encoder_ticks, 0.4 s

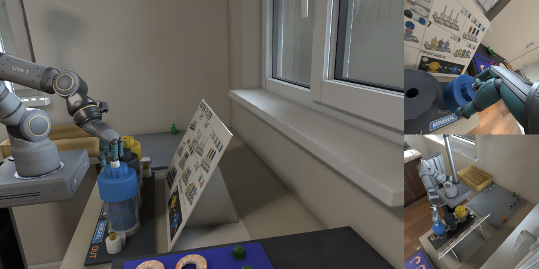R joints -51 -37 -83 119 -67 41 46, 357 -312 176, 1 -2 -100, 70 -71 2, 21, tips 10 0 104, 17 35 54, 4 34 53. Torso joints 502. Base. Camera 484 -1009 449, 12 95 -29, 99 -14 -5
1471,1625,1107,3400,1285,2514,2568,21,10,0,104,17,35,54,4,34,53,502,0,0,2048

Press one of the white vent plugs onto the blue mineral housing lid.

1486,1612,1154,3361,1338,2577,2514,22,10,1,104,17,35,54,5,36,58,502,0,0,2048
